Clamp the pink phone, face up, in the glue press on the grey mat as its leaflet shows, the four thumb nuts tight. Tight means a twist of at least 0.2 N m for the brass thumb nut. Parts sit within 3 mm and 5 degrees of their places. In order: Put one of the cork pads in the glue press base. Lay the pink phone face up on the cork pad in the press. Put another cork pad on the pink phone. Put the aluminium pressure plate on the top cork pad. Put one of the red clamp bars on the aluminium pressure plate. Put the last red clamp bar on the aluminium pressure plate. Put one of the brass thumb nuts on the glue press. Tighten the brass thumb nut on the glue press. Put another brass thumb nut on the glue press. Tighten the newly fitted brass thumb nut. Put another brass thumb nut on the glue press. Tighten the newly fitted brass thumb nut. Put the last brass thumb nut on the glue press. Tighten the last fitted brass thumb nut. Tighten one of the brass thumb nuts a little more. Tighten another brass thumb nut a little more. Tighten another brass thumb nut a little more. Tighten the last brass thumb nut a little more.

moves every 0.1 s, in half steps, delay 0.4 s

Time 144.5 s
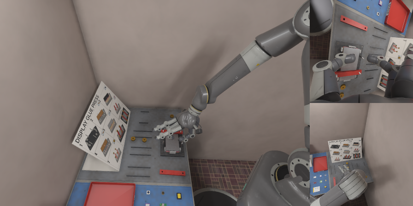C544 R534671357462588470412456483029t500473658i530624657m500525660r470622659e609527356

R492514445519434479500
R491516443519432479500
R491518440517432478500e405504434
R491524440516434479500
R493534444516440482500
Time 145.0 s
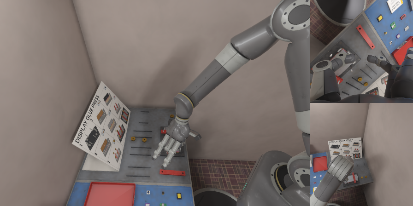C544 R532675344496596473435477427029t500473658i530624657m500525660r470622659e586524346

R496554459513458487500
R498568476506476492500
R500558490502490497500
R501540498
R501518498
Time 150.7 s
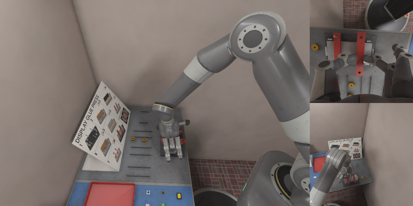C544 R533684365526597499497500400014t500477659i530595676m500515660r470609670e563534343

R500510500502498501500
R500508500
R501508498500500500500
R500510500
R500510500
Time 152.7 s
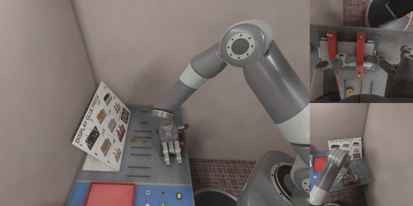C544 R533691365526597500498501400027t500473658i530615665m500524660r470619662e560539345

Rr500501499
Ri500503497
R502490501i500504496
R502474501
R500458500i500503497
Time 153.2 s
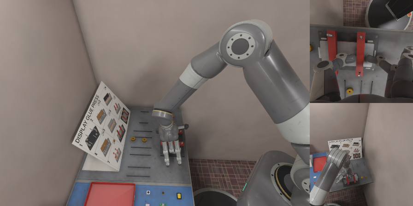C544 R533691365526597500498501400026t500474658i530621661m500524661r470624658e560539345

R500446500
R500446500
R500454500i500503497
R500470500
R500486500i500503497
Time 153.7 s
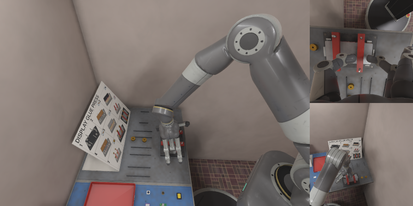C544 R533685365526597500498501400026t500474658i530620661m500524661r470623658e562535343

Ri500506495
hold
Ri500507493
Rt500498502i500503497m500502502r500500499
Rt500484513i500493505m500516512r500493505
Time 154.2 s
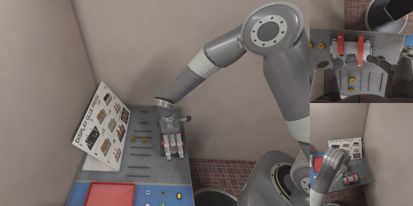C544 R533676365526597500498501400026t500474658i530618663m500524661r470623658e567529340

Rt500463521i500483512m500541520r500485511
Rt500447517i500474515m500552516r500479513
Rt500451507i500480511m500545506r500483509
Rt500466499i500488505
Rt500481496i500495501m500514497r500491503
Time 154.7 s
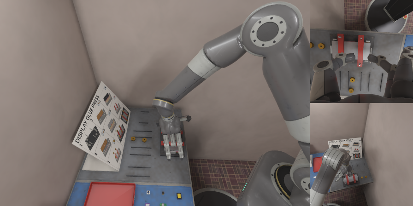C544 R533676365526597500498501400042t500467666i530617664m500533668r470616664e567529340

Ri500497501m500508498
hold
R501500508499508502500t500506499i500491500m500492499r500490500
R501500521500520503500t500511499i500488500m500488500r500487500
R503500535501532506500t500511500i500489500m500489500r500488500
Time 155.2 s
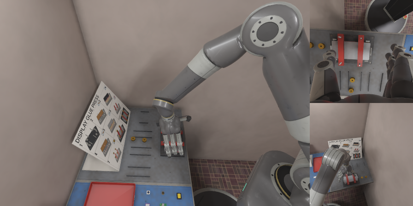C544 R533676365526597500498501400152t500410677i530591678m500587679r470593677e567529340

R506498545501542508500t500509500i500490500m500489500r500488500
R507498553501550508500t500507500i500489500m500489500r500488500
R506500560503556510500t500507500i500489500m500489500r500488500
R506500565504560511500t500507499i500490499m500489499r500488500e517508521
R506498568507564510500t500507499i500489500m500489500r500488500
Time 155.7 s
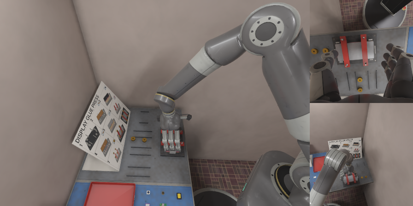C544 R533676370523597496479501402135t500419676i530578679m500577678r470577678e569530342

R507498569508566509500t500507499i500489500m500488500r500488500
R509500567508566509500t500508500i500488500m500487500r500488500
R507502566509564507500t500509500i500488500m500488500r500488500
R506504565511560506500t500510500i500488500m500488500r500488500
R505512559510558503500t500511500i500488500m500488500r500488500
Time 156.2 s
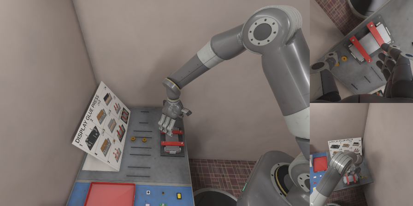C544 R534676387510599491429500429107t500429676i530562678m500560678r470559678e574532349

R504522554510552503500t500511500i500488500m500488500r500488500
R503532542509540502500t500511500i500488500m500488500r500488500
R503536525504524501500t500511500i500488500m500488500r500489500
R501538511502510501500t500512500i500489500m500495500r500495500
R502536504502504501500t500512500i500495500m500495500r500496500
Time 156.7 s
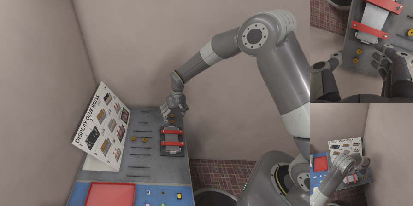C544 R536678405501600496402500482077t500442676i530544678m500542678r470541678e574535353

R500530503503502500500t500512500i500496500m500498500
R500524500t500512500
R498514499502500501500t500502500i500498500m500498500r500498500
R501506498t500504498i500497499m500497499r500497499
Rt500501500i500500499m500499500r500499500
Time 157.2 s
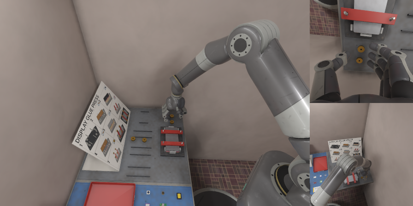C544 R537688411500600499400500499049t500458676i530530678m500530678r470530678e571542357

Rt500505499i500499500m500499500r500499500
Rt500507499i500498500m500498500r500498500
Rt500502500i500501500m500501500r500501500
Ri500501500m500501500r500501500
Rt500500501m500502500r500502500
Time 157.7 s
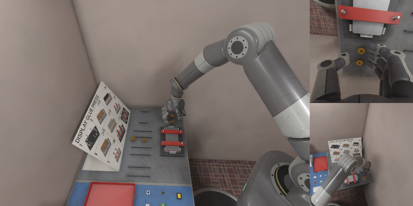C544 R537690411500600500400500499039t500465675i530527677m500527678r470527678e570544358

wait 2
R499512502
R499526502
R500528500
R500522500
R500516500
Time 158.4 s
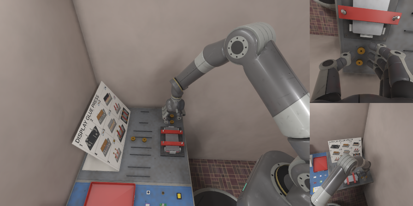C544 R537690411500600500400500499036t500469676i530528678m500528678r470528678e570544358

R500510500
R500506500
hold
hold
Rt500504500i500497500m500496500r500496500
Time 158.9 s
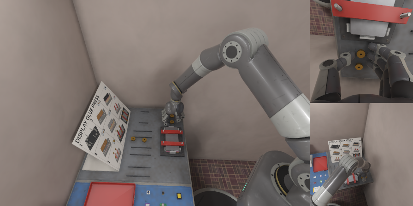C544 R536697411500600500400500499036t500469676i530528678m500528678r470528678e569549360

Rt500507500i500494500m500494500r500494500
Rt500503499i500499500m500499500r500499500
Rt500506498i500497499m500498499r500498499
Rt500508498i500496499m500497499r500496499
Rm500496499r500496499
Rt500504499i500498500
Rt500501500
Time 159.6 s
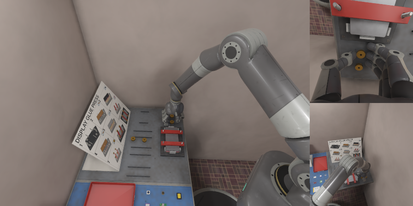C544 R536697411500600500400500499027t500474676i530524678m500524678r470524678e569549360

Rt500501500m500496500
hold
Ri500499500
Rt500503499m500496499
hold
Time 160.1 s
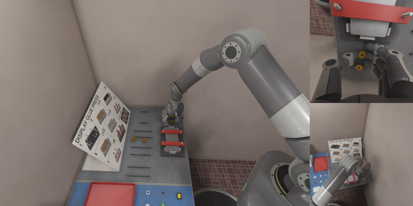C544 R536697411500600500400500499023t500478674i530521677m500524677r470521677e569549360

R500496500r500499500
R500476500
R500452497498498499500
R504424485500486500500m500496499
R508414466500468500500
R516436434500442500500t500503499i500499500r500499500
